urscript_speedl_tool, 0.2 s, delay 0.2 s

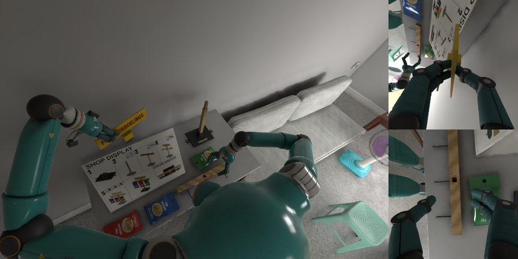R 191 863 377, -37 91 -21, -50 0 87, 66, tips 0 -42 145, 12 41 146, -12 41 147. L -257 556 362, 31 89 33, -77 4 64, 0, tips 0 9 144, 12 -7 146, -12 -8 146. Base. Camera 968, 7 81 58, 100 -9 0

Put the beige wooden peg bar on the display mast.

speedl(in_tool([-0.029, 0.001, 0.130, -0.05, 0.02, 0.03]), a=5) # right
rq_move(142) # right
set_thumb([0.000, 0.005, 0.000]) # right
set_index([0.000, -0.005, 0.000]) # right
set_middle([0.000, -0.005, 0.000]) # right
speedl(in_tool([0.000, 0.000, 0.000, 0.00, 0.00, 0.00]), a=5) # left
rq_move(255) # left
set_thumb([0.000, 0.000, 0.000]) # left
set_index([0.000, 0.000, 0.000]) # left
set_middle([0.000, 0.000, 0.000]) # left
set_base([0.000, 0.000, 0.00])
